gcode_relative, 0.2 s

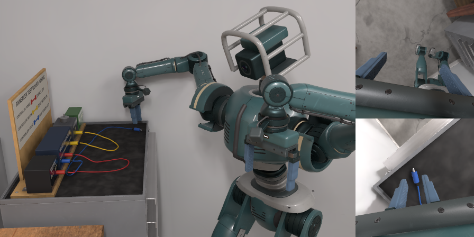R 109 -627 55, -6 12 -99, 89 46 0, 31. L 355 278 233, 0 0 -100, 0 -100 0, 110. Base. Camera 1070 792 696, -60 -72 -35, -76 65 -1

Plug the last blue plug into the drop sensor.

T1 G91 G1 X0.9 Y-1.1 Z-7.2
